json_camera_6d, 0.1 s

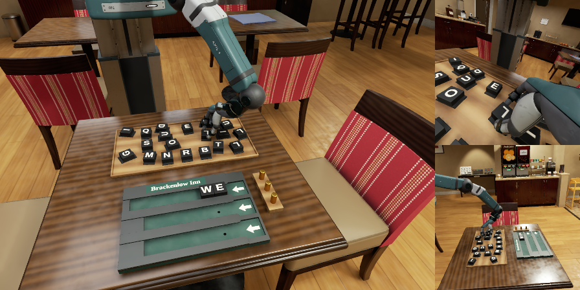R -38 -49 934, -44 79 43, -34 -59 73, 22, tips 15 21 124, 15 73 125, 6 44 70. Camera 1328, 1 -78 -62
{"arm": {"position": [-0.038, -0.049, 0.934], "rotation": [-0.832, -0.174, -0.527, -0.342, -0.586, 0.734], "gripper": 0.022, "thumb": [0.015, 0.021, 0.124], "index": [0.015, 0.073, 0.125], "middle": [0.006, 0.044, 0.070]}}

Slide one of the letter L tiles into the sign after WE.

{"arm": {"position": [-0.038, -0.049, 0.934], "rotation": [-0.831, -0.175, -0.528, -0.344, -0.585, 0.734], "gripper": 0.008, "thumb": [0.015, 0.026, 0.123], "index": [0.015, 0.068, 0.124], "middle": [0.007, 0.044, 0.067]}}
